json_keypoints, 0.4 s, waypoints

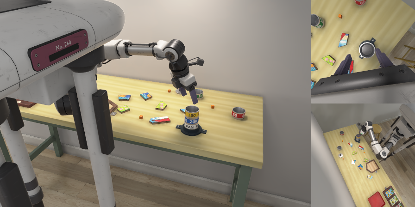R 600 -282 161, 25 -24 -94, -66 -75 1, 71. Base. Camera -331 -491 663, 81 31 -49, 35 -94 -1
{"arm": {"points": [569.8, -252.8, 273.4, 630.6, -247.6, 160.4, 569.8, -315.8, 161.5]}, "base": [0.0, 0.0, 0.000]}

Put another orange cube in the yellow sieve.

{"arm": {"points": [592.3, -177.9, 254.8, 629.9, -168.5, 138.6, 614.7, -214.9, 140.2]}}
